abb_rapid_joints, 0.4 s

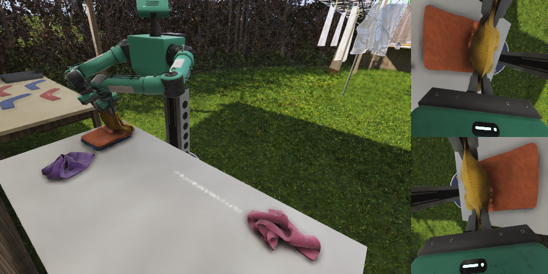R joints 65 29 -69 101 93 -97 -19, 493 -59 968, -35 21 -91, 94 3 -35, 8. L joints 81 33 -91 103 105 -81 -19, 493 61 972, -33 -23 -92, -94 -2 35, 8. Torso joints 682. Base. Camera 1145 1090 1461, -74 -46 -49, -55 84 3
T_ROB_R: MoveAbsJ [64.7,29.0,-69.3,101.3,93.5,-97.5,-19.2], vmax, fine, tool0;
T_ROB_R: g_MoveTo 8.4;
T_ROB_L: MoveAbsJ [81.5,32.7,-90.6,102.6,104.9,-80.9,-18.8], vmax, fine, tool0;
T_ROB_L: g_MoveTo 8.2;
Set_torso [681.8];
Set_base [0.0,0.0,0.0];

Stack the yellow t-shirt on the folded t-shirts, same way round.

T_ROB_R: MoveAbsJ [63.9,24.0,-70.1,85.3,97.6,-101.2,-27.5], vmax, fine, tool0;
T_ROB_R: g_MoveTo 4.4;
T_ROB_L: MoveAbsJ [77.9,27.9,-90.5,87.2,111.4,-86.2,-27.9], vmax, fine, tool0;
T_ROB_L: g_MoveTo 5.1;
Set_base [0.1,-0.2,0.0];
